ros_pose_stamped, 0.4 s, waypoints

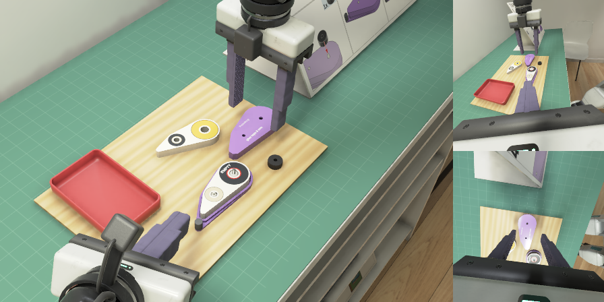R 453 -303 63, 0 0 -100, -91 41 0, 68. L 490 -45 97, -7 -87 -49, -100 7 0, 0. Base. Camera 346 326 652, 16 -66 -73, -97 -26 3
right_pose: {position: {x: 0.4526, y: -0.3026, z: 0.0626}, orientation: {x: -0.544, y: 0.839, z: 0.000, w: 0.001}}
right_gripper: {position: 0.0684}
left_pose: {position: {x: 0.4899, y: -0.0446, z: 0.0967}, orientation: {x: 0.586, y: -0.632, z: 0.345, w: 0.371}}
left_gripper: {position: 0.0000}
base: {forward: 0.0000, left: 0.0000, turn_left: 0.000}

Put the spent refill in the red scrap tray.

right_pose: {position: {x: 0.4606, y: -0.2081, z: 0.0611}, orientation: {x: -0.544, y: 0.839, z: 0.000, w: 0.002}}
right_gripper: {position: 0.0604}
left_pose: {position: {x: 0.4902, y: -0.0443, z: 0.0966}, orientation: {x: 0.586, y: -0.632, z: 0.345, w: 0.371}}
left_gripper: {position: 0.0001}
base: {forward: -0.0002, left: 0.0000, turn_left: 0.000}
